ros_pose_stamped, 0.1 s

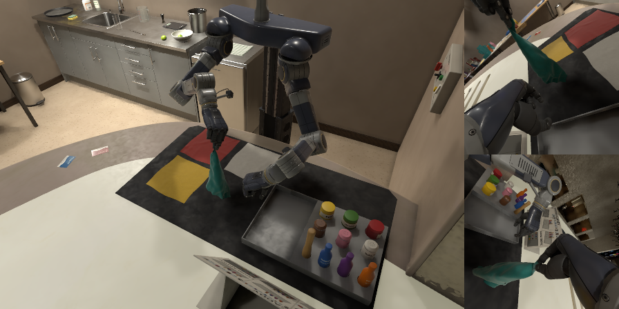R 491 176 304, 34 6 -94, 20 97 14, 0, tips 14 40 125, 17 50 125, 7 45 63, -10 43 56, -22 42 51. L 478 349 158, 1 -2 -100, -40 92 -2, 23, tips 15 -20 124, 15 -73 125, 6 -44 74, -10 -41 66, -21 -39 60. Base. Camera 1011 797 989, -51 -53 -67, -69 72 -4
right_pose: {position: {x: 0.4907, y: 0.1763, z: 0.3037}, orientation: {x: 0.112, y: 0.978, z: 0.051, w: 0.168}}
right_gripper: {position: 0.0000}
right_thumb: {thumb_x: 0.0138, thumb_y: 0.0401, thumb_z: 0.1250}
right_index: {index_x: 0.0168, index_y: 0.0501, index_z: 0.1252}
right_middle: {middle_x: 0.0066, middle_y: 0.0449, middle_z: 0.0627}
right_ring: {ring_x: -0.0102, ring_y: 0.0430, ring_z: 0.0559}
right_little: {little_x: -0.0220, little_y: 0.0419, little_z: 0.0506}
left_pose: {position: {x: 0.4777, y: 0.3494, z: 0.1581}, orientation: {x: -0.204, y: 0.979, z: -0.009, w: 0.004}}
left_gripper: {position: 0.0231}
left_thumb: {thumb_x: 0.0152, thumb_y: -0.0203, thumb_z: 0.1240}
left_index: {index_x: 0.0153, index_y: -0.0730, index_z: 0.1252}
left_middle: {middle_x: 0.0065, middle_y: -0.0437, middle_z: 0.0740}
left_ring: {ring_x: -0.0098, ring_y: -0.0405, ring_z: 0.0656}
left_little: {little_x: -0.0214, little_y: -0.0389, little_z: 0.0595}
base: {forward: 0.0000, left: 0.0000, turn_left: 0.000}

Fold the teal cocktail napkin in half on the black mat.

right_pose: {position: {x: 0.4958, y: 0.1745, z: 0.3058}, orientation: {x: 0.179, y: 0.968, z: 0.056, w: 0.167}}
right_thumb: {thumb_x: 0.0176, thumb_y: 0.0646, thumb_z: 0.1145}
right_index: {index_x: 0.0213, index_y: 0.0279, index_z: 0.1150}
right_middle: {middle_x: 0.0066, middle_y: 0.0447, middle_z: 0.0629}
right_ring: {ring_x: -0.0107, ring_y: 0.0433, ring_z: 0.0555}
right_little: {little_x: -0.0216, little_y: 0.0419, little_z: 0.0505}
left_pose: {position: {x: 0.4777, y: 0.3494, z: 0.1583}, orientation: {x: -0.204, y: 0.979, z: -0.009, w: 0.004}}
left_gripper: {position: 0.0229}
left_thumb: {thumb_x: 0.0152, thumb_y: -0.0204, thumb_z: 0.1240}
left_index: {index_x: 0.0153, index_y: -0.0728, index_z: 0.1252}
left_middle: {middle_x: 0.0057, middle_y: -0.0440, middle_z: 0.0736}
left_ring: {ring_x: -0.0099, ring_y: -0.0406, ring_z: 0.0657}
left_little: {little_x: -0.0212, little_y: -0.0389, little_z: 0.0595}
